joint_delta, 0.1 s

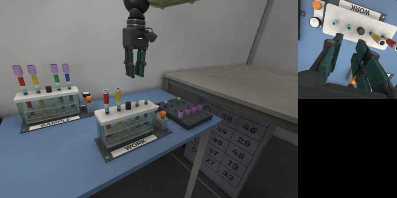R joints 145 18 47 90 -37 -78 44, 726 -32 1130, 0 1 -100, -2 100 1, 28. Torso joints 484. Camera 272 218 1244, 74 -53 -40, -56 -83 6

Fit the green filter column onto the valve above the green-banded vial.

R500539477512477500472500 T499
